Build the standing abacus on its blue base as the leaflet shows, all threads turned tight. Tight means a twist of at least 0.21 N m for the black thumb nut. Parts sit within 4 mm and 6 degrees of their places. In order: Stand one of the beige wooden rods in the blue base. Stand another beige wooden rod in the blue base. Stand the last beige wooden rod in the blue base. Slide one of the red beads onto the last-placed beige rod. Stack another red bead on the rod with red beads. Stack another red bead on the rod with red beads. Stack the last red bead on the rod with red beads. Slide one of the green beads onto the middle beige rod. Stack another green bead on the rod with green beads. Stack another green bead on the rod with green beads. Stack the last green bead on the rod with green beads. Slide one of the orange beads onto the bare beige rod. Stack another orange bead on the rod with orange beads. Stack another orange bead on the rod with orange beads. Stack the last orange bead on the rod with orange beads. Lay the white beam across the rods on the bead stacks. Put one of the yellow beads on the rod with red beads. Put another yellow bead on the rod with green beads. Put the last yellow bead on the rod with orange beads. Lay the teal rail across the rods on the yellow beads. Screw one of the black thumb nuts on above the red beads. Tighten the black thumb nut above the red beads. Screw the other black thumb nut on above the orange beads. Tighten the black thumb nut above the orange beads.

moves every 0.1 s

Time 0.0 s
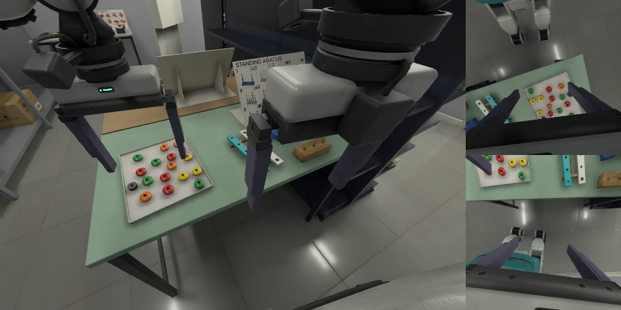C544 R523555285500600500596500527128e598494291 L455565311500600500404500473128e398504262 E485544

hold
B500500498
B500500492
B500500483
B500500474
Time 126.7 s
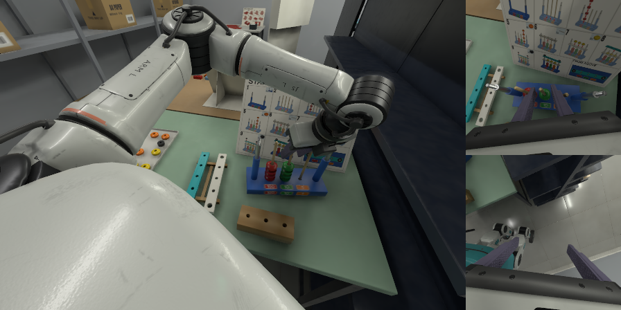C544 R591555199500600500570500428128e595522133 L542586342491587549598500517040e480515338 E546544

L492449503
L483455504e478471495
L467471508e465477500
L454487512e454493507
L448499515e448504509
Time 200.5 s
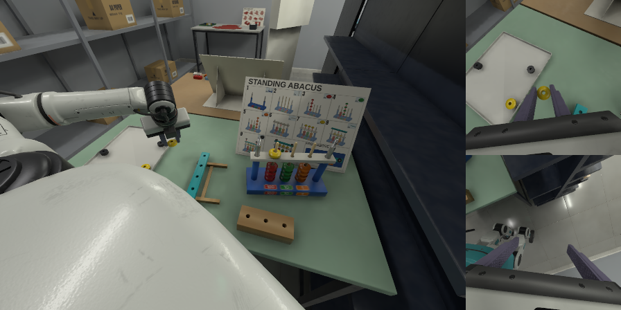C544 R591555199500600500570500428128e595522132 L443603373477587545590501544034e389540311 E546544

L550485488500510500500
L550485489500510499500
L550484489500510499500
L550484488499510500500
L550485488500510500500
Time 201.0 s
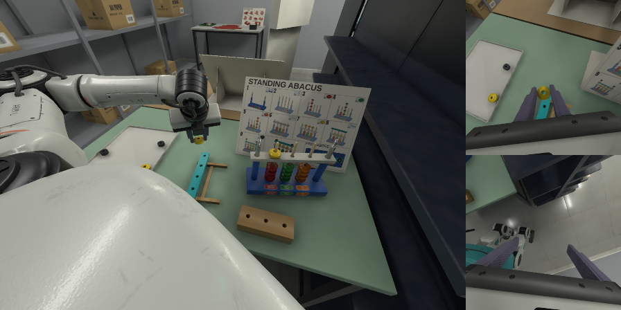C544 R591555199500600500570500428128e595522132 L471594367486586548597501526034e403537328 E546544

L550485489500510500500
L549484489500510500500
L550484488499510499500e540487520
L550485488499510499500
L550484489500510500500
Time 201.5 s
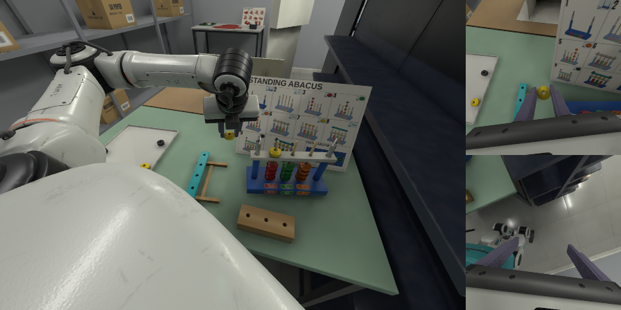C544 R591554199500600500570500428128e595521133 L496585361495587550600500510034e425530340 E546544

L550484488500510500500
L550484488500510499500
L549485488500510499500
L549485488500510499500
L550484488500510499500
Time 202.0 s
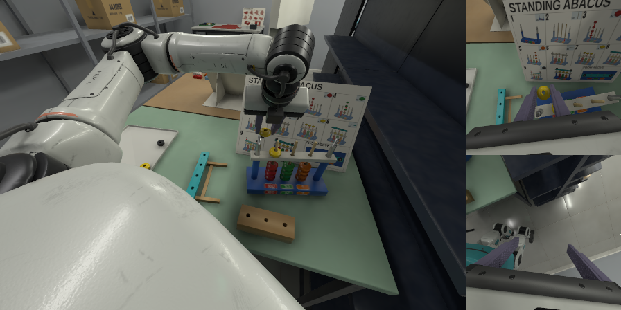C544 R591554199500600500570500428128e595521133 L526576354505587549599501489034e449524345 E546544

L550484489500510499500
L546485489500509500500
L535489491501507499500e528490495
L523492494501505499500
L511496498
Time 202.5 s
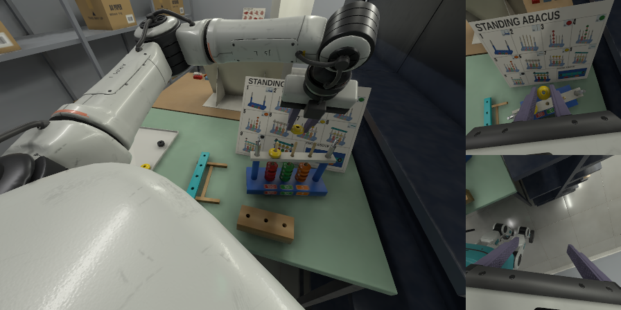C544 R591555199500600500570500428128e595522133 L545570349511587549597501476034e467520343 E546544

hold
hold
hold
L497502488
L495504478
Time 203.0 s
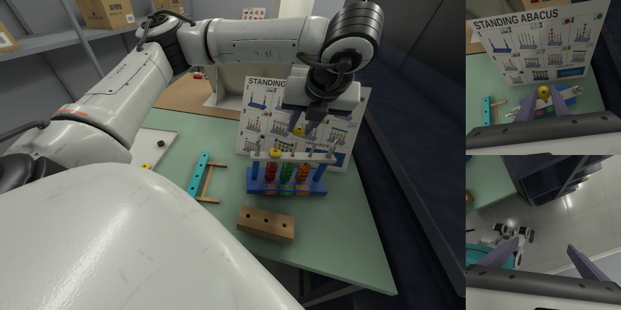C544 R591555199500600500570500428128e595522132 L545571346512586549597500476034e468520342 E546544

L496506482
L498509492
L499512498
L500514499
L499520500
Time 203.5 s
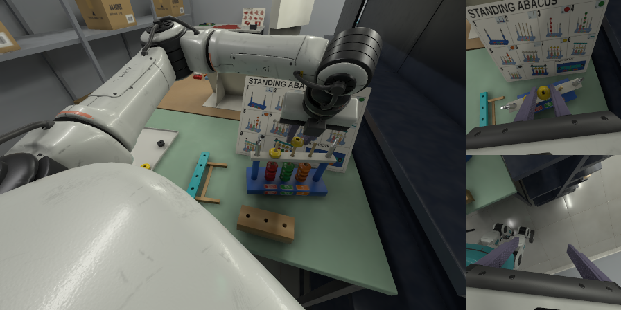C544 R591555199500600500570500428128e595522133 L544577342512587549597500476034e469522343 E546544

L499525500
L499525500
L500519499500500500510
L500511499500501500507
hold
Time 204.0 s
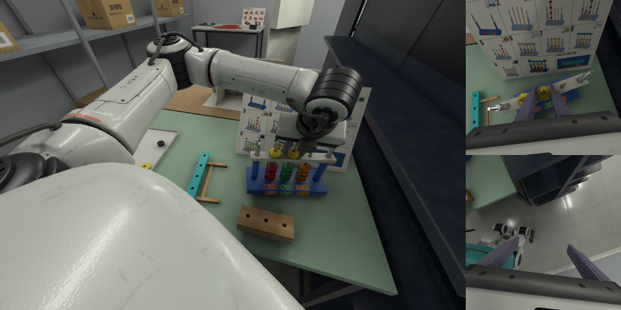C544 R591555199500600500570500428128e595522132 L544587342512586549597500476034e469527344 E546544

hold
hold
hold
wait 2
L500480501
L498461502500499500503e495480498
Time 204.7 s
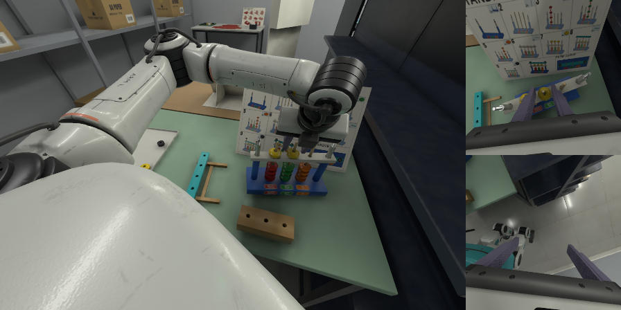C544 R591555199500600500570500428128e595522132 L543583342512587549597500476041e468526343 E546544

L489459505500497500500
L477469511500494500500
L463489518500491500500
L454507521500488500500
L449516519500487501500
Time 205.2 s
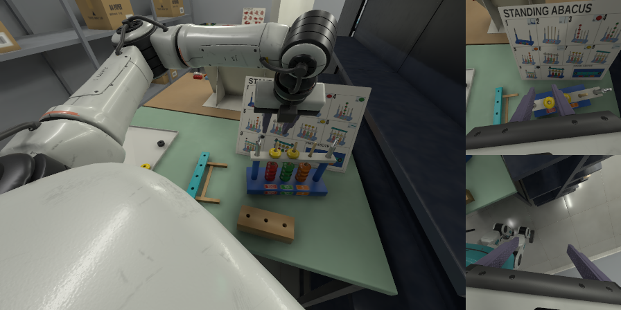C544 R591555199500600500570500428128e595522132 L526573350505587550600500491044e455522344 E546544

L448518516500487501500
L447518511500486500500
L447518507500485500500e460510495
L446518505500485501500e461509492
L446518504500485501500e459512490
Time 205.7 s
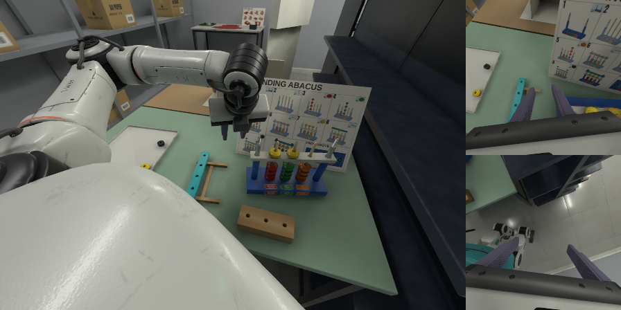C544 R591554199500600500570500428128e595522133 L496583355491586549598500518044e432528342 E546544

L446518502500486501500e459512486
L446518502500486500500
L447518502500486500500
L446518501499487501500
L446518501499487501500
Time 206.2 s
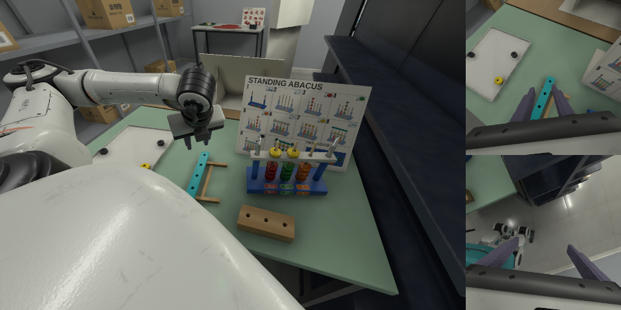C544 R591554199500600500570500428128e595521133 L466593356479587545591500543044e408536331 E546544

L446518501500486501500
L446518501500486501500
L447518501500487500500
L447517501500487500500
L446517501500486501500
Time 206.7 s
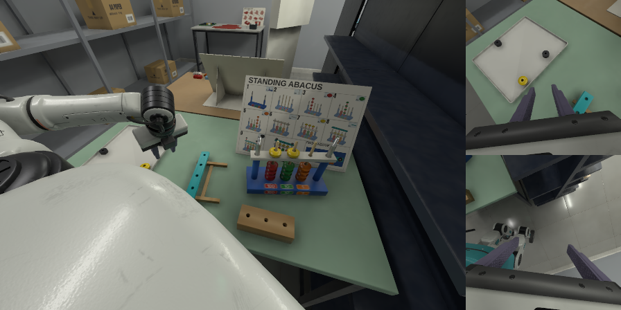C544 R591554199500600500570500428128e595521133 L437603357468587538576500564044e388540310 E546544

L447518501500486501500
L450517501501488500500
L460513501501490500500
L472509500500493500500
L486504501
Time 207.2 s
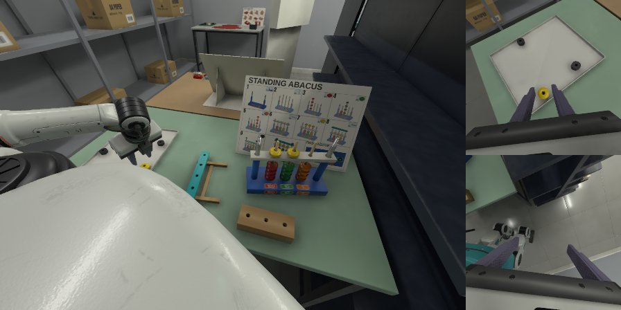C544 R591554199500600500570500428128e595521133 L415610357462587531563500578044e380540294 E546544

L496501500500499501500e500502499
L500500500e501503502
hold
hold
L500511500
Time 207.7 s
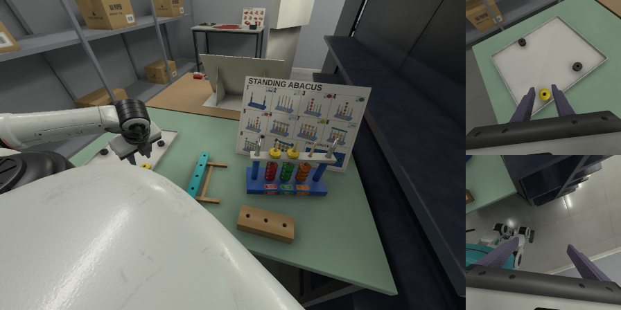C544 R590555199500600500570500428128e595522133 L415611357461587531563500578044e380541294 E546544

L500522499500499500500
L500523499
L500517500
L500509500
hold
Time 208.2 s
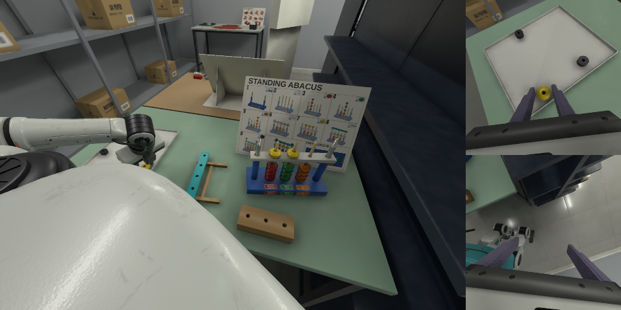C544 R591554199500600500570500428128e595522133 L415620357460586531562501578044e381540297 E546544

hold
L500500500500500499460
L500500500500500499460
L500500500500500500460
L500500500500500500462
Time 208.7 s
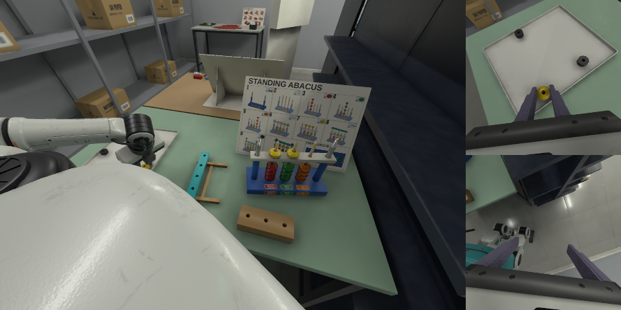C544 R591554199500600500570500428128e595522133 L415620357461587531562500578033e381540296 E546544

hold
hold
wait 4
L506483500e500505499
L514467501500501500500
L528468502500506500500
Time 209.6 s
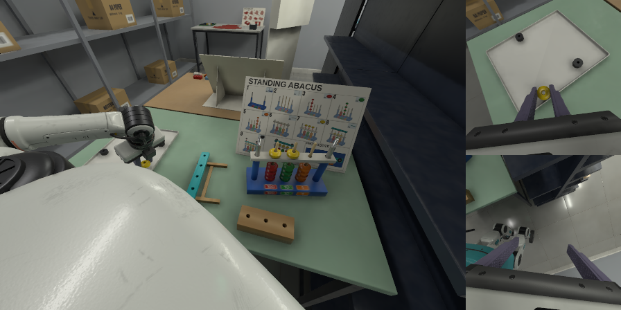C544 R591555199500600500570500428128e595522132 L417613357462587531563500578032e381542296 E546544

L542477503500511501500
L549482503500512501500
L551484503500512500500
L552486503500512500500
L552486503500512500500
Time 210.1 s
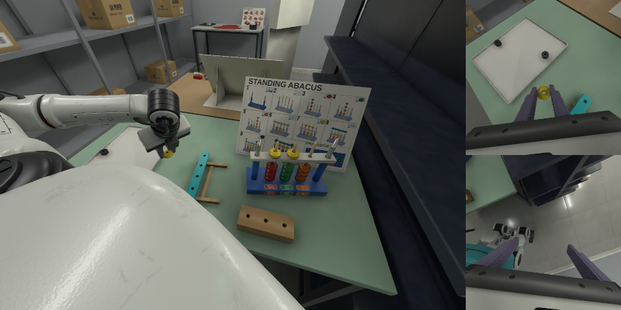C544 R591555199500600500570500428128e595522133 L443603359468586539578500562032e392540315 E546544

L552486503499512499500
L551485503499512499500
L551486503500512499500
L551486503500511500500
L552486502500511500500
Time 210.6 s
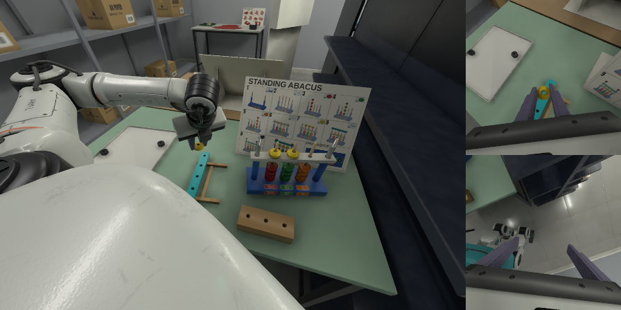C544 R591555199500600500570500428128e595522132 L472595360478587545590500544032e411536334 E546544

L552486501500512499500e540486520
L551485501500512499500e539487517
L551484500500512499500e539489514
L552487497500512500500e540488512
L552486496501512499500
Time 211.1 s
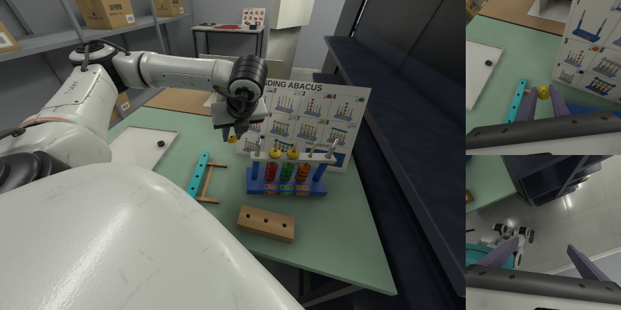C544 R591555199500600500570500428128e595522132 L497588360487587548597500525032e435529343 E546544

L551485494500512499500
L550485493500512499500
L551485491500512499500
L551486489500512500500
L551486489501512500500
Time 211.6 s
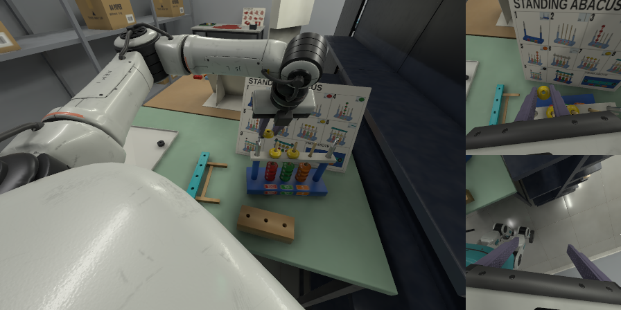C544 R591554199500600500570500428128e595521133 L526579356498587549600500503032e457524345 E546544

L550485489501512499500e536489494
L550485489500512499500e534489492
L548486489500512499500e534491490
L540489491500510499500
L529491494500507499500
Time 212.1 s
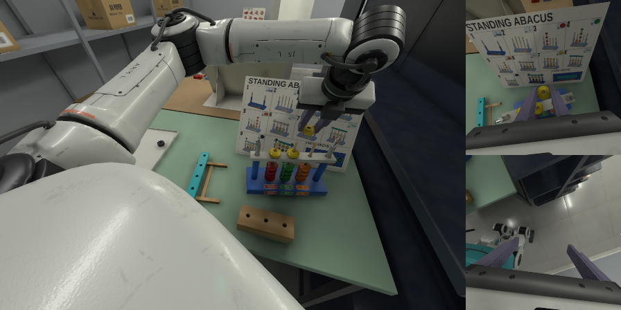C544 R590555199500600500570500428128e595522133 L554571350510587549598501479032e476519340 E546544

L515495497
hold
hold
hold
hold
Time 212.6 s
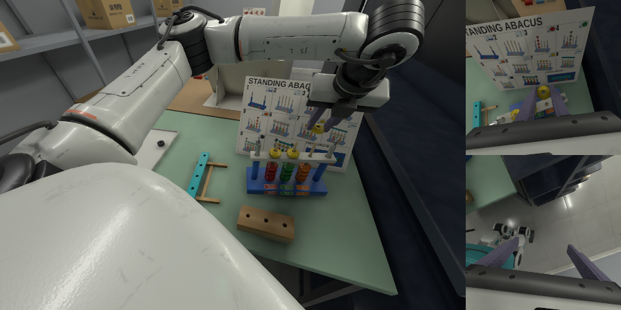C544 R591554199500600500570500428128e595522133 L558570349512587548597500476032e479518339 E546544

L497503488
L495505478
L497507482
L498509491
L499512497
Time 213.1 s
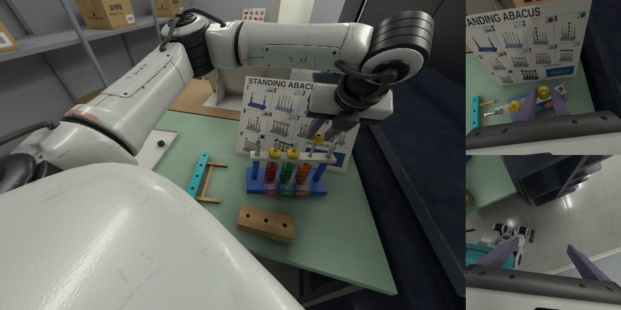C544 R591554199500600500570500428128e595522133 L557572342512587549597500476032e480519339 E546544

L500514499
L499520500
L499525500
L500524500
L500519500500501500510
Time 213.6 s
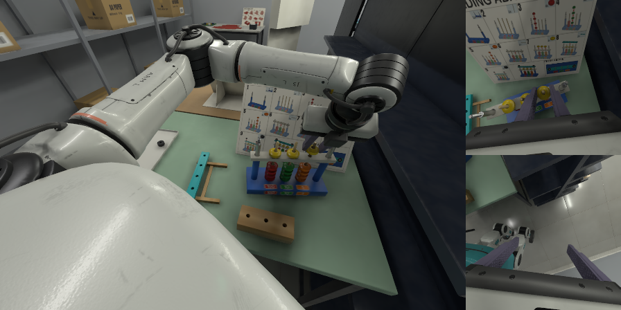C544 R591554199500600500570500428128e595522132 L556583342512587548597500477032e480524340 E546544

L500511499500501500508
hold
L500500500
hold
hold
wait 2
